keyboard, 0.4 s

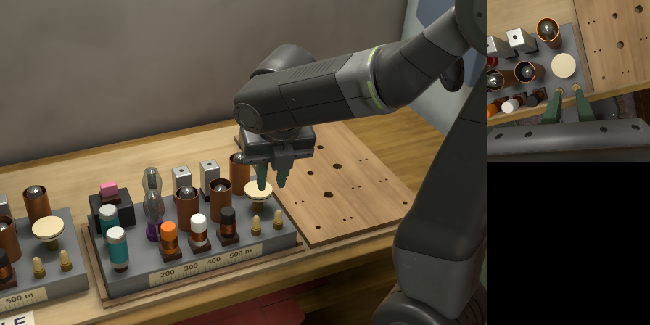R 52 616 795, -5 97 22, 98 0 22, 23. Base. Camera 1575, 1 59 81, 100 -1 0

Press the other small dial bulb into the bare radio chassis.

> a47 r54 w1 k10 q8 l3 z49
